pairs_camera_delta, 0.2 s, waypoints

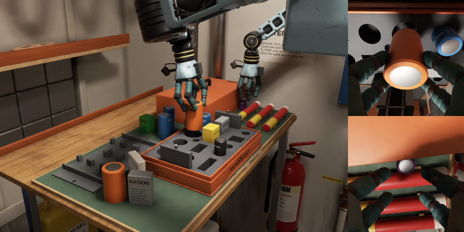R 305 -86 1343, 0 93 36, 65 -27 71, 35, tips 18 -26 131, 19 26 131, -19 26 131, -19 -26 131. L 60 -35 1002, 20 96 22, 56 -29 77, 37, tips 19 26 130, 19 -27 131, -19 -26 131, -19 26 131. Base. Camera 1382, -1 -93 -36

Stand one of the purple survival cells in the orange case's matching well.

R: position x=-1 y=+13 z=+5 rotation rx=-0.1 ry=+1.4 rz=+0.5 grip=-8 thumb thumb_x=+0 thumb_y=+4 thumb_z=-1 index index_x=+0 index_y=-7 index_z=-2 middle middle_x=+0 middle_y=-6 middle_z=-1 ring ring_x=+0 ring_y=+7 ring_z=-2 | L: position x=+1 y=+13 z=+4 rotation rx=-0.3 ry=-0.4 rz=+1.0 grip=-15 thumb thumb_x=+0 thumb_y=-12 thumb_z=-3 index index_x=+0 index_y=+20 index_z=-6 middle middle_x=+0 middle_y=+19 middle_z=-6 ring ring_x=+0 ring_y=-18 ring_z=-6 | base forward=+0 left=+0 turn_left=+0.0
